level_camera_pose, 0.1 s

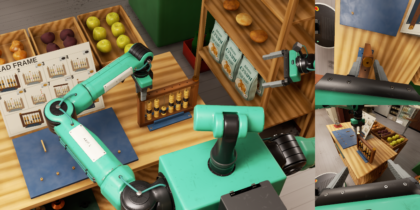R 426 1229 1244, -84 50 22, 11 -25 96, 110. L -38 1385 1265, 0 100 0, -44 0 90, 36. Base. Camera 1588, 2 75 66, 100 -2 0
R606807561416550522511475596110 L491846566500600500456500590036 B500500500

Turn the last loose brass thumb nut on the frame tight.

L491846566500600500453500588036
